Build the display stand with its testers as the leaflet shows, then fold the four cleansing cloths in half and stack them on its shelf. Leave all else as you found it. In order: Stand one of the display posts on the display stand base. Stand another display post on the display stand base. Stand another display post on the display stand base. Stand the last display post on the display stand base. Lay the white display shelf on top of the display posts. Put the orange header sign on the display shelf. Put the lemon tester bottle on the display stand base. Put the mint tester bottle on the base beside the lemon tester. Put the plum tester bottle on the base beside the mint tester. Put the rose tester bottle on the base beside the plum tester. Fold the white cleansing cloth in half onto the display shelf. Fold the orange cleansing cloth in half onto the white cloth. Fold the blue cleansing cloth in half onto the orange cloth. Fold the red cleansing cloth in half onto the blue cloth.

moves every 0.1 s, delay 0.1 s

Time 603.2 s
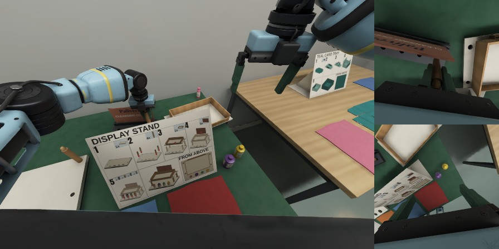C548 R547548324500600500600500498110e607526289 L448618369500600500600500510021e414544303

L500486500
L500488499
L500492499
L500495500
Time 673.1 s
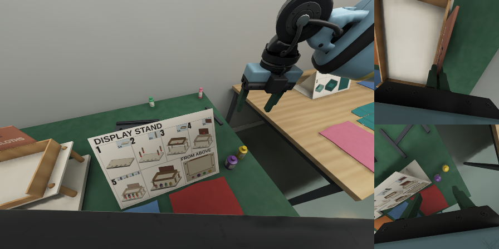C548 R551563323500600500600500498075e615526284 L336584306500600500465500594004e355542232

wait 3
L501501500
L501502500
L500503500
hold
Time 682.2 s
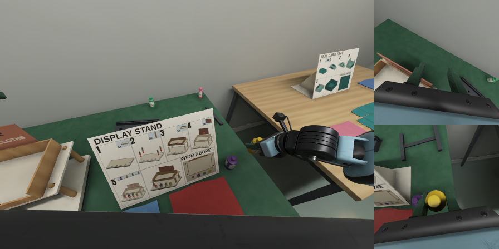C548 R569607321476581553591500541037e643549245 L355555324456571555578500562056e354543225

R505484492499504500500
R503491496
hold
hold
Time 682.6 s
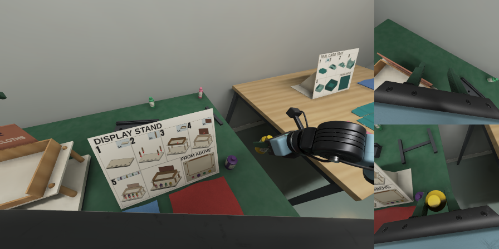C548 R571601318479582553593500536037e644548242 L355555324456571555578500562056e354543225

hold
B499498495
B498492481
B495484463
B493477448
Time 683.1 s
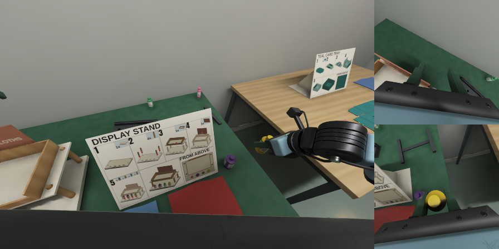C548 R571600318479582553593500536037e647548239 L355556325457571555578499562056e357543228

B492474443
B493475445
B494481456
B497489473
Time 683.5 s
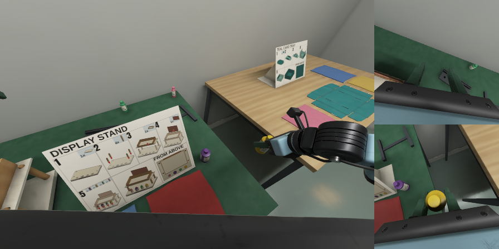C548 R570601318479582554593501536037e645548240 L355555324456571555578500562056e355543227

B499495487
B502495484
B505489467
B508483450
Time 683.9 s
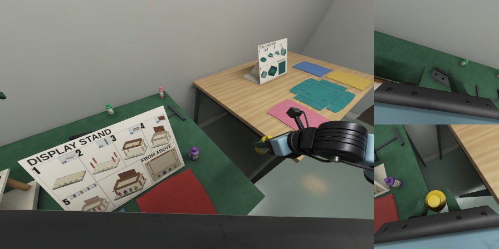C547 R571600318479582554593500536037e646548241 L355555325456571555578499562056e356543229

B509480443
B508480444
B506484455
B503491472
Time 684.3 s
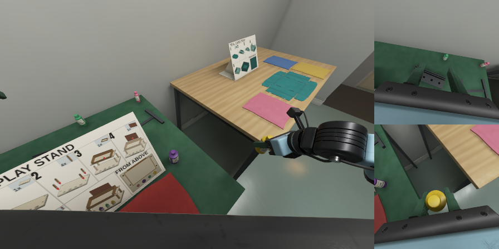C548 R570601318479582553593501536037e645548240 L355555324456571555578500562056e355543227

hold
R498499499500501499500
hold
hold
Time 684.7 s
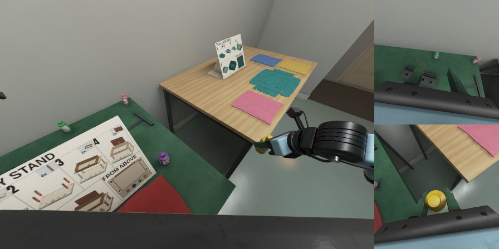C548 R571601318480582554593500536037e644548243 L355555324456571555578500562056e355543226

hold
hold
hold
L497506504
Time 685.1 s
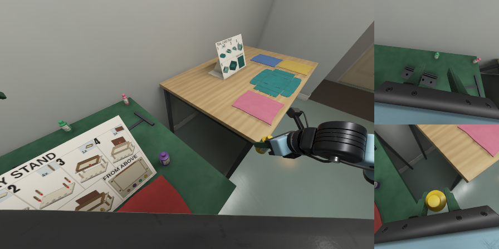C548 R571601318480582554594500535037e644548243 L355555324456571555578500562056e354543225

L494513509
L491522516501500501500
L488527520
L487529521502501501500
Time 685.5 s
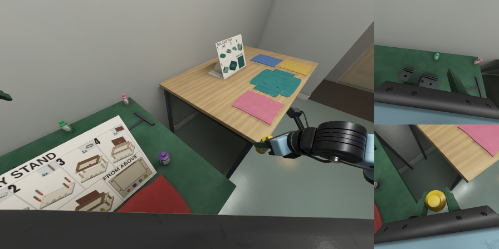C548 R571601318480582554594500535037e644548243 L352562329456570556578500562056e354543227

L486530520
L486529520501501501500
L487529521501500501500
L487530521502500501500
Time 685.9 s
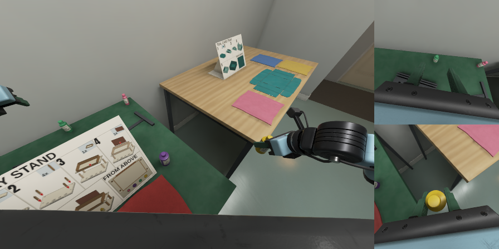C548 R571601318480582554594500535037e644548243 L346575338455569557579500561056e355543232

L487529521
L489524516501500501500
L493516512
L497508506
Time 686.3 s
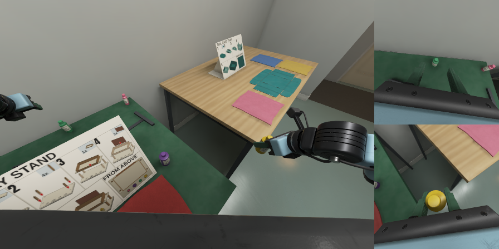C548 R571601318480582554594500535037e644548243 L341586346454567558579500562056e356543238

hold
hold
hold
hold
hold
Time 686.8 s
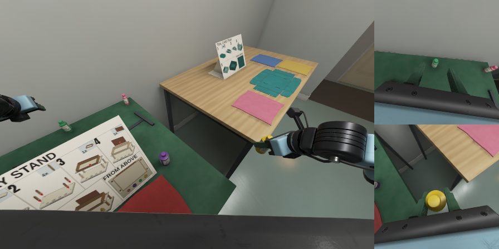C548 R571601318480582554594500535037e644548243 L341587347454567558579500562056e356543238

Le499497499
hold
L500500500e499496500
L500502500e499496501
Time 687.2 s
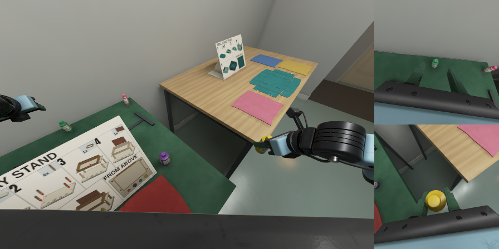C548 R571601318480582554594500535037e644548243 L341588347454567558579500562056e356543238

Re501500500 Le500494500
hold
L501500500e500495500
Re500497501 L501501500500501500500e500493500
